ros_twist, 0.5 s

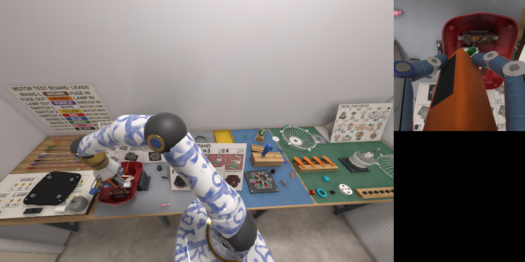R 371 417 1019, 0 1 -100, 67 74 1, 41, tips 0 -26 146, 24 13 146, -29 15 146. Base. Head -15 45. Camera 19 130 1612, 68 -18 -71, -26 -97 0

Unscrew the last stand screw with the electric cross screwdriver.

twist: {linear: {x: 0.013, y: 0.068, z: 0.081}, angular: {x: 0.00, y: 0.00, z: 0.00}}
gripper: {position: 0.026}
thumb: {thumb_x: 0.000, thumb_y: 0.000, thumb_z: 0.000}
index: {index_x: 0.000, index_y: 0.000, index_z: 0.000}
middle: {middle_x: 0.000, middle_y: 0.000, middle_z: 0.000}
cmd_vel: {linear: {x: 0.000, y: 0.000}, angular: {z: 0.000}}
head: {pan: 0.00, tilt: 0.00}
